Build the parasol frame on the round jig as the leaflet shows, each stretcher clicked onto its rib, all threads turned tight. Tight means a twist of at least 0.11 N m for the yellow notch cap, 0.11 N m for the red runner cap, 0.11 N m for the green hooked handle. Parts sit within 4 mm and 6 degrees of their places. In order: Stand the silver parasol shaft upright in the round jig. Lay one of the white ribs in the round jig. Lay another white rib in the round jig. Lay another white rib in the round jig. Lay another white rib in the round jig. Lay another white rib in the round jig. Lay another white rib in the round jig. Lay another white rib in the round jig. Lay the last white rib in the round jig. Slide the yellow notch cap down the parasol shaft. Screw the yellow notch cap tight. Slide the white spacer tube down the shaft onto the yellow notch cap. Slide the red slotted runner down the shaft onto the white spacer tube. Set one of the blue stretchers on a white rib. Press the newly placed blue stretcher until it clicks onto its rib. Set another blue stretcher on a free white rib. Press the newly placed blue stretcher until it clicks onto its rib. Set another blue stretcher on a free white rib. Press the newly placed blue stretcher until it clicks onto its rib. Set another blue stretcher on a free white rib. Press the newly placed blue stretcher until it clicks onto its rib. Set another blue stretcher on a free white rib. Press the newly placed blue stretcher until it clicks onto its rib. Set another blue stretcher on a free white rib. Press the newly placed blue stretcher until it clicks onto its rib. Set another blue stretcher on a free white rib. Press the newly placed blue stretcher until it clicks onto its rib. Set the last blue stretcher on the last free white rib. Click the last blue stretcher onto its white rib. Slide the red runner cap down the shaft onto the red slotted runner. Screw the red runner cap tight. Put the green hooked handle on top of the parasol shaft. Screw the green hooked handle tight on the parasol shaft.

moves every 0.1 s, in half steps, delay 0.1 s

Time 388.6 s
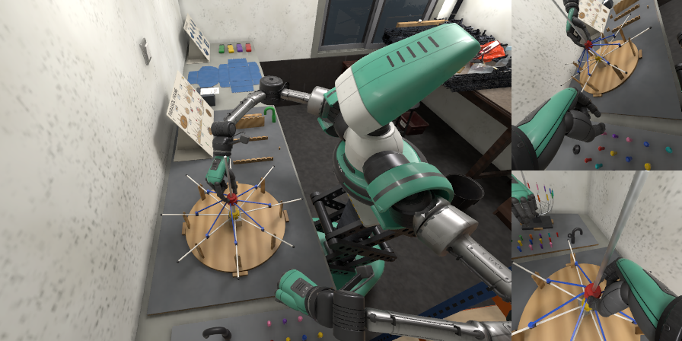C547 R476661375532591474436500423012t515528624i515566625m506544565r491541558l479540552e514624482 L522665298500600501567501426004t515467625i515439626m507456574r490460566l479461560e619617271

R508502503501578497500e508478510
R509502501502578499500m500501499r500502499l500501499e495508491
R507502502500586500500e483518472
R508500499500598500500
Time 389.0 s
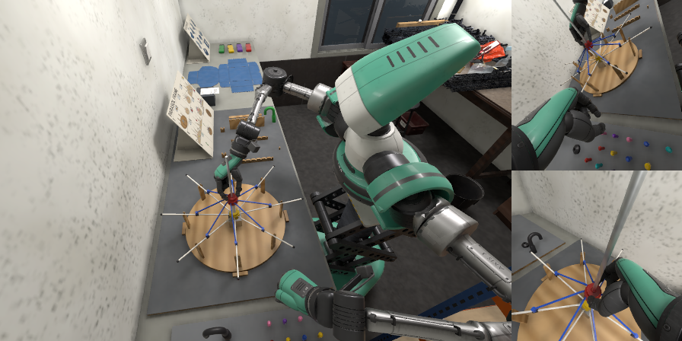C547 R477662375513591460405500469013t515528624i515566625m506545563r490542556l478541551e516619485 L522665298500600501567500426004t515467625i515439626m507456574r490460566l479461560e619617271

R507500497502608499500e462484405
R509500495502612499500e461480376
R507500495502600499500e470490379
R507500495502578499500e483498399
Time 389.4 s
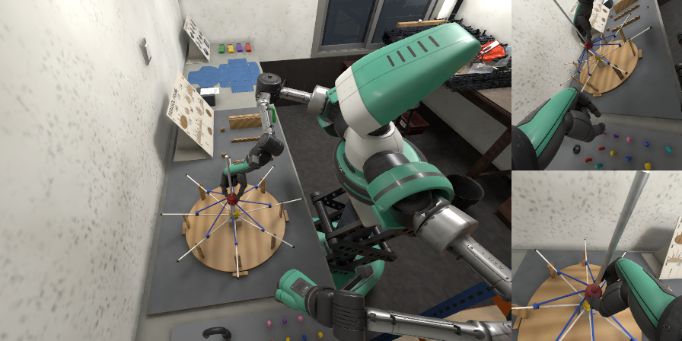C547 R477661375482590461409500542013t511528623i515566625m506545562r490543556l478541551e509618468 L522665298500600500567500426004t515467625i515439626m507456574r490460566l479461560e619616271

R504502499502550499500e492500435
Rt510520494
R501502502502492499500
R498502501502464499500e503512542
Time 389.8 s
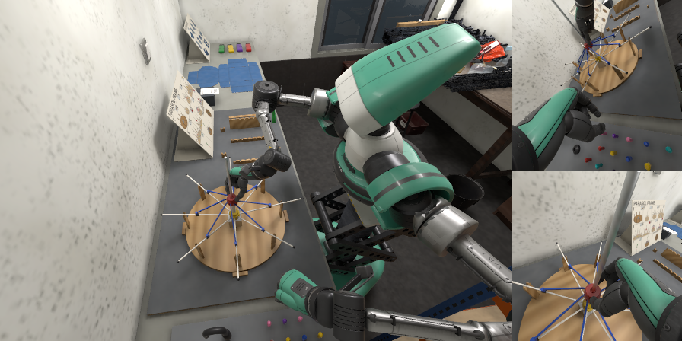C547 R477661375469590470431500573012t510529623i515566625m506545562r490543556l478541551e506617454 L522665298500600500567500426004t515467625i515439626m507456574r490460566l479461560e619617271

R495502504501434497500
R493502505499408498500
R493500503498406501500e531514608
R494500502499424503500t503519494i503482494e528510579
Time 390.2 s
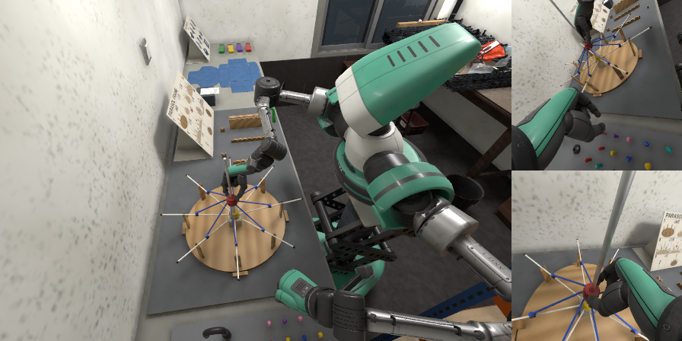C547 R477662375485591461407500536012t516528624i515566625m506545562r490543556l478541551e509620470 L522665298500600501567501426004t515467625i515439626m507456574r490460566l479461560e619616271

R497500499498452501500t501509498i502491498
Rt499500500i500500501 L501500497
R499500498500496500500t499499500i500501500
Rt500499500i500501500
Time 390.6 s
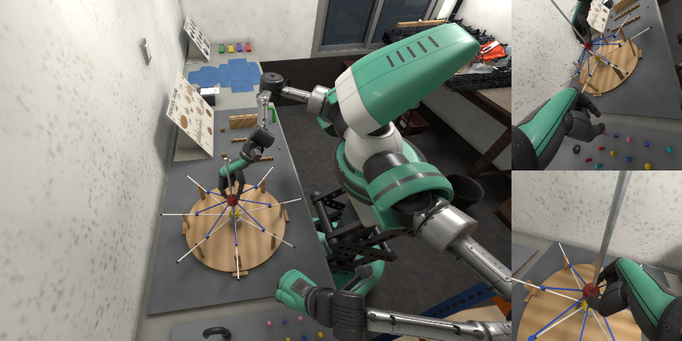C547 R477661375500590457400500499014t516527624i515567625m506545562r490543556l478541551e513622481 L522665298500600501567500426004t515467625i515439626m507456574r490460566l479461560e619617271

R500500500t501498500i500501499
Ri500501500
Ri500501500
hold
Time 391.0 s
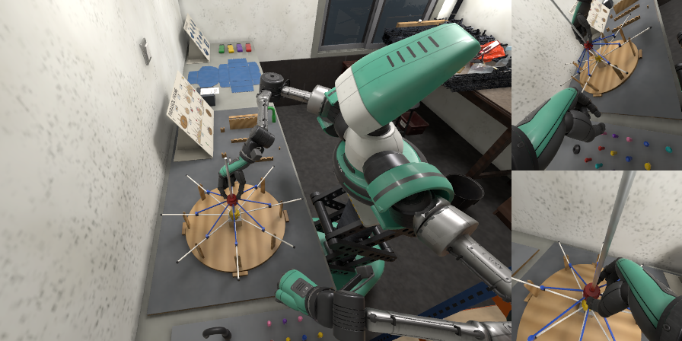C547 R477662375500591458400499499017t516525624i515569625m506545562r490543556l478541551e513622481 L522665298500600501567500426004t515467625i515439626m507456574r490460566l479461560e619617271

hold
R501500497t500499500m500500501r500499501l500500501
Rt499502500i500498500m500498512r500497510l501498509
R502500499502500499500t499504500i500496500
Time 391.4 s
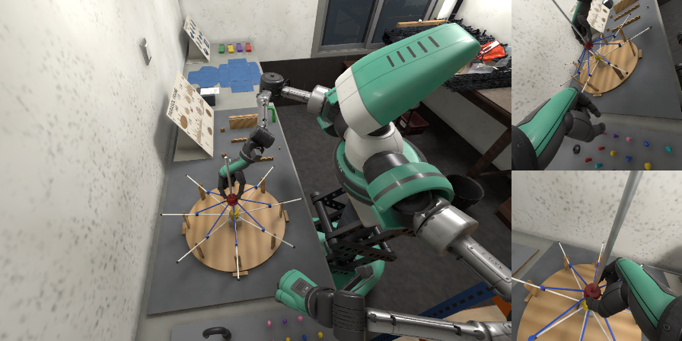C547 R477662375500591458400499499018t516525624i515569625m506545563r490543556l478541551e513622481 L522665298500600500567500426004t515467625i515439626m507456574r490460566l479461560e619617271

hold
Rt500501500i501498500
R500500500t500506498i501492498m500501499r500500499l500500499
Rt501511497i502487497m500500497r500500497l500500497
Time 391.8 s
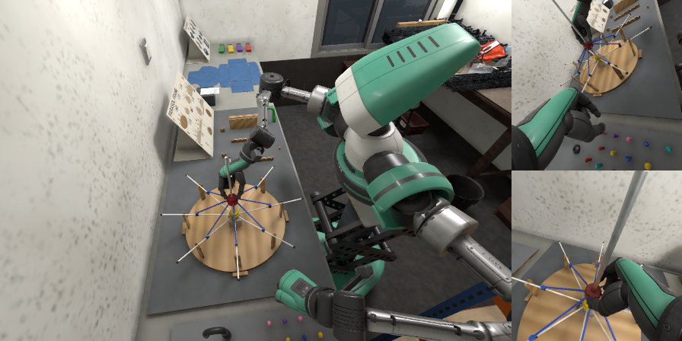C547 R477662375500591458400500499015t516526624i515569626m506543574r490540566l479539560e513622480 L522665298500600500567500426004t515467625i515439626m507456574r490460566l479461560e619617271

Rt501513496i502486496m500500497
R500500500500504500500t501513497i502486496m500500497r500500497l501500497
R503500501500510500500t501513497m500500497r500500497
R503500501500512500500m500500497l501501498
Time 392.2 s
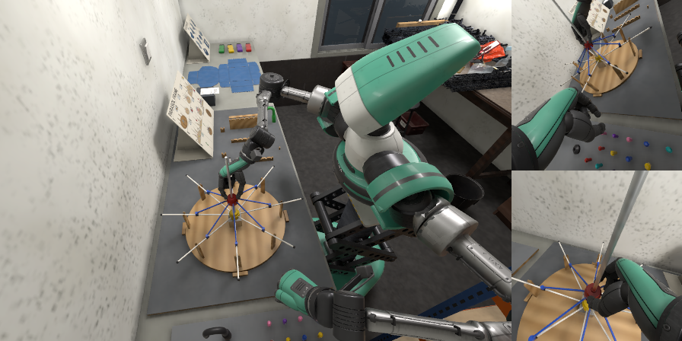C547 R477662375500591458400500500013t516527624i516567625m506543571r490540562l479539556e513622480 L522665298500600500567500426004t515467625i515439626m507456574r490460566l479461560e619617271

R502498499500510500500t501510498i501490498
R500500500500506500500t500503499i500497499m500500501r500500501l500500501
R500500500t500499500i500501500m500500502
Ri500501500
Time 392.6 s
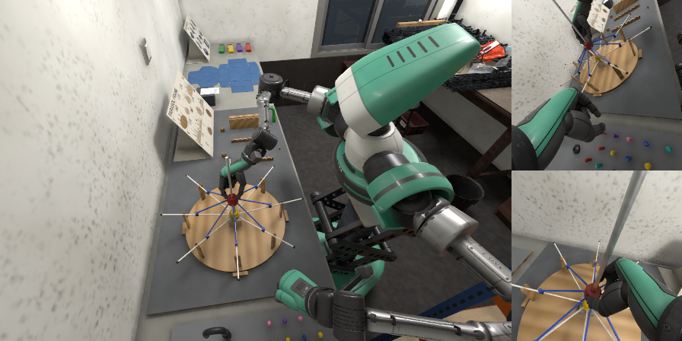C547 R477662375497591458400500507014t516527624i516567625m506543568r490540561l479540555e512621478 L522665298500600501567500426004t515467625i515439626m507456574r490460566l479461560e619617271

Rt500498500i500502500
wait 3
Rt500499500m500500502r500500502l500500502
Ri500501500
Rt500498500m500500502r500500502
Rm500500502r500500502l500500502
Rm500500502r500500502
R501498502
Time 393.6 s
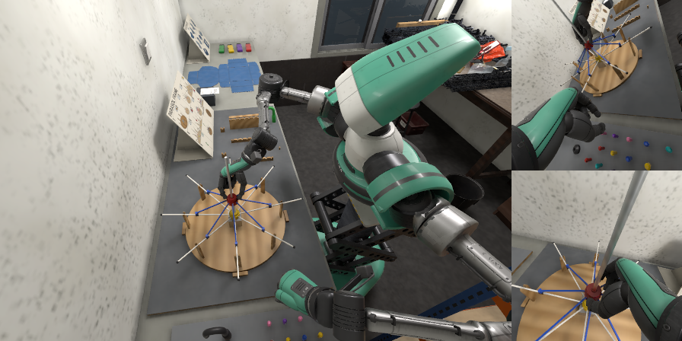C547 R477662375497591458400500507020t515523624i515571625m506543573r490540565l479539559e512621478 L522665298500600501567500426004t515467625i515439626m507456574r490460566l479461560e619617271

R500490506r500500501
R501480515m500500501
R502468527
R504458539t500502500i500498500
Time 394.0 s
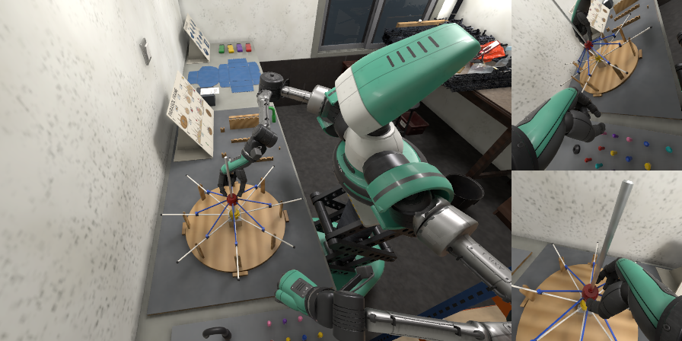C547 R477659377497591459400500507020t515522624i516571625m506543574r490540566l479540559e513621480 L522665298500600501567500426004t515467625i515439626m507456574r490460566l479461560e619617271

R508456559502494499500e533480554
R512462577504486499500t500507499i500494499m500500498r500500498l500500499
R521472599508476499500t500499500i499500500m500501500r499500500l500499500
R527484614513468499500t500504499i500496499m500501500r499500500
